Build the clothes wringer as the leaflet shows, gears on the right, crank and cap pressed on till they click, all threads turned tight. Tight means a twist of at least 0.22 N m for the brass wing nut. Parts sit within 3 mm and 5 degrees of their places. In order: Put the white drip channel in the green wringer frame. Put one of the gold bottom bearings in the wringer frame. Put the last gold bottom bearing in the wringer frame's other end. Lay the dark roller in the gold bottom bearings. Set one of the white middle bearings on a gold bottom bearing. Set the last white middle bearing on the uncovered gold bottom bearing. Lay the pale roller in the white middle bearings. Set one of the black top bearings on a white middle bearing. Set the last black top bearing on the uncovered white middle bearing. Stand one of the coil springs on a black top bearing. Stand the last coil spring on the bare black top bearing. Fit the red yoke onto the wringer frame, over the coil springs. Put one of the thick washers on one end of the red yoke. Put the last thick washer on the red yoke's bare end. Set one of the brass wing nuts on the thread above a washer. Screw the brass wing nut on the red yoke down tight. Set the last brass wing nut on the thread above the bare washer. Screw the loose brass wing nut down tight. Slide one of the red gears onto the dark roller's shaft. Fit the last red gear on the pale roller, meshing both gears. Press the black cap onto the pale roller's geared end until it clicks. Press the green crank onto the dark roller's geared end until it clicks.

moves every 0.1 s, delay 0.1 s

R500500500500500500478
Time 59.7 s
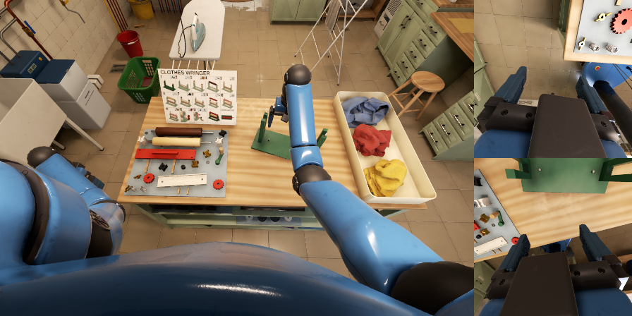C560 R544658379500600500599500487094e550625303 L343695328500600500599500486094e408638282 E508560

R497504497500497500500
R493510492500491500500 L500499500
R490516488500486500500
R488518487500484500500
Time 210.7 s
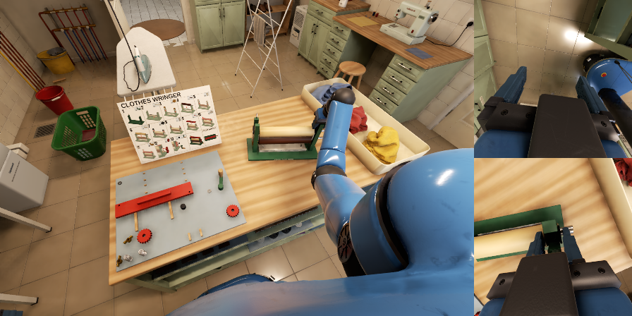C552 R593660421502592538600497503036e567625325 L317698240500600500593500536094e396640230 E479552

R500470488
R499464485
R497465484
R487469481501496500500
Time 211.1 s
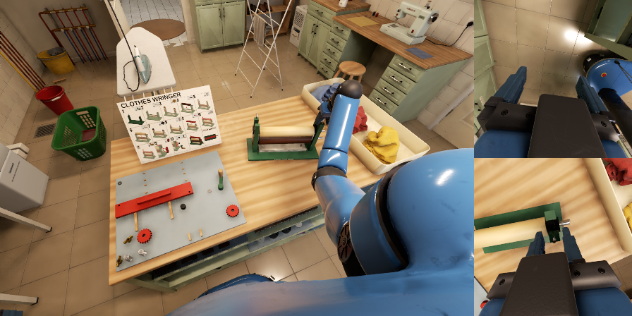C552 R593647416502592539600497503036e567626325 L317698240500600500593500536094e396640230 E479552

R476476478503492501500
R464484475505489502500
R456489473506487503500
R452491473506485503500
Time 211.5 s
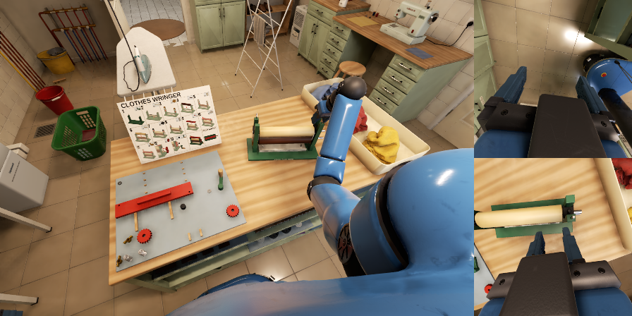C553 R580638406495590544599498515036e564631320 L317698240500600500593500536094e396640230 E479552

R452492473506485503500
R452492472505485503500
R452492472505485503500
R452492472506485503500
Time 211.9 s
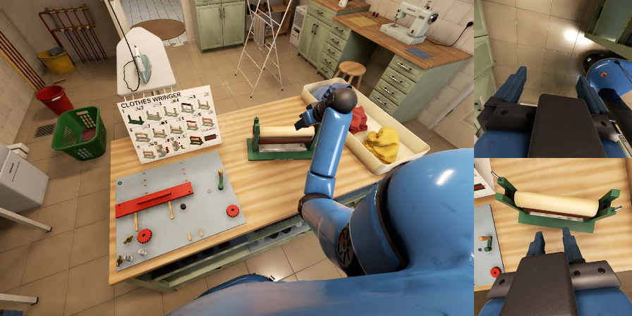C552 R559634394481585549593499537036e558639310 L317698240500600500593500536094e396640230 E479552

R452492472506484503500
R452492472506484503500
R452492471506485503500
R451491471506485503500
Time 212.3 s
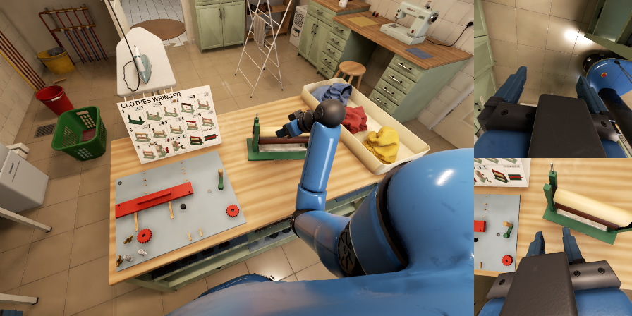C552 R538631381467579551582498557036e551645301 L317698240500600500593500536094e396640230 E479552

R451491471506485503500
R452492471506485503500
R452494471506484503500
R452497470505484503500
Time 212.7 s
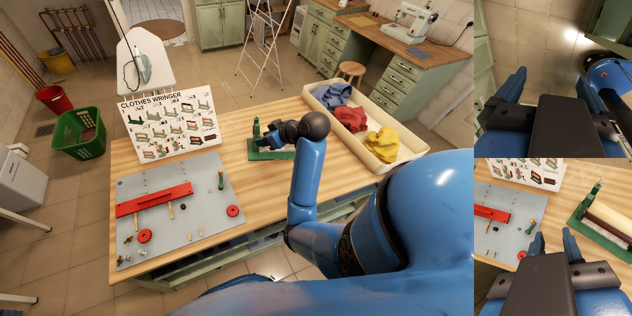C552 R517627368453573549568494573036e546649293 L317698240500600500593500536094e396640230 E479552

R452500469504485503500
R452503470503485502500
R452506470502484501500
R453510470502485501500
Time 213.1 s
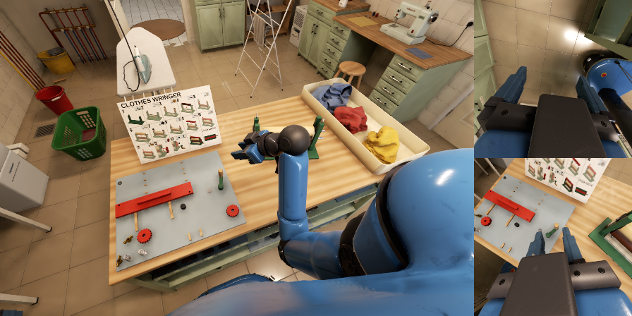C552 R496628355440569541549491587036e541651285 L317698240500600500593500536094e396640230 E479552

R455513469501485501500
R456517469500486501500
R457520470499486500500
R458522471499486500500
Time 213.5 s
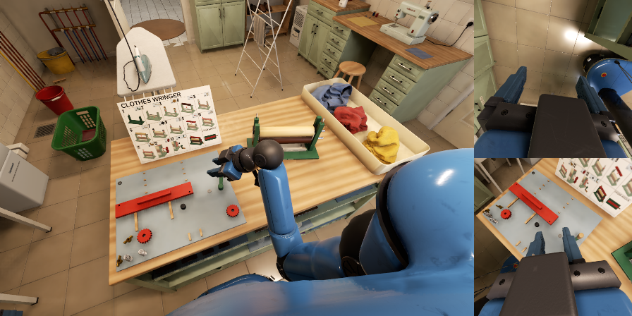C552 R476635341433568528530490595036e539653276 L317698240500600500593500536094e396640230 E479552

R458523471499486499500
R458523471498486499500
R458523471498486499500
R459523471498487499500
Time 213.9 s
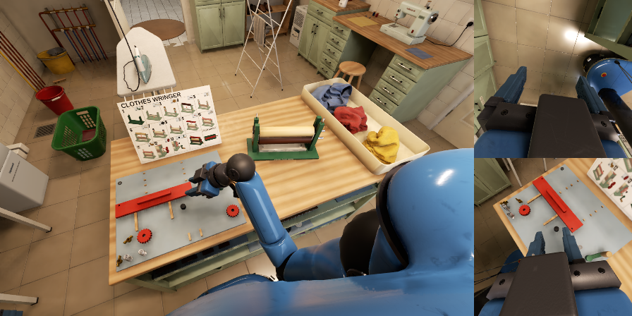C552 R458645328430570512509492599036e538653272 L317698240500600500593500536094e396640230 E479552

R459524471498487499500
R459524471498486499500
R459523471498486499500
R459523471499487500500
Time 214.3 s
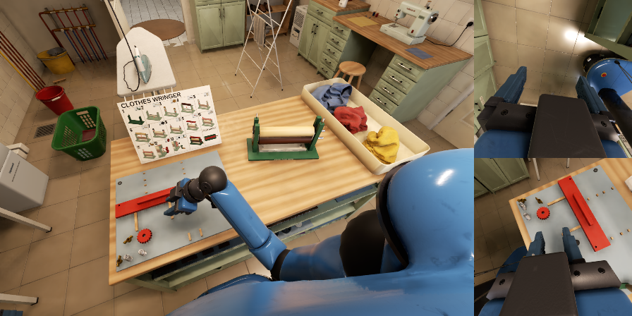C552 R439655316430572496488495599036e534653273 L317698240500600500593500536094e396640230 E479552

R459523471499487500500
R460523471498486499500
R460522472498486499500
R460523472498487499500
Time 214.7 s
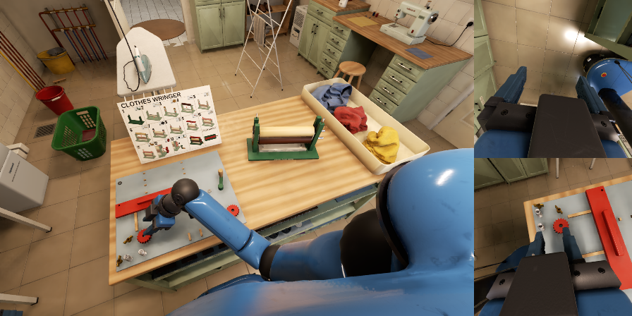C552 R421666303434572480468497595036e526651275 L317698240500600500593500536094e396640230 E479552

R461523472499487499500
R467519475499489499500
R474514481499492499500
R486508490499495500500
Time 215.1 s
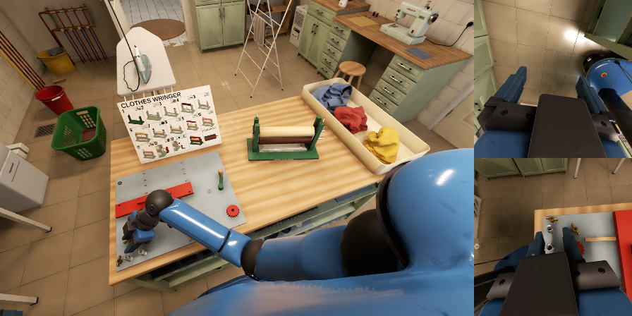C552 R406675291440573467452500588036e514647277 L317698240500600500593500536094e397640230 E479552

R496502496
hold
hold
R495510494500500500496
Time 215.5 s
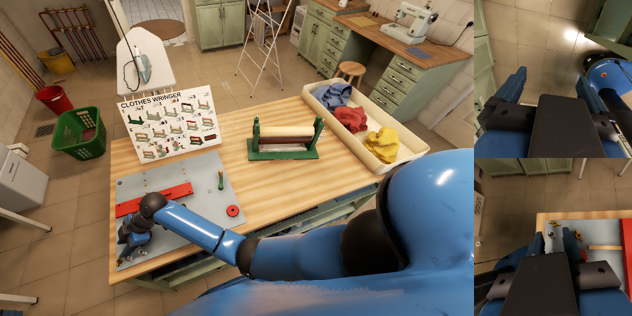C552 R404676290441573465449500586036e510646278 L317698240500600500593500536094e396640230 E479552

R489519487501500500500
R490520488
R495518493
R499517497
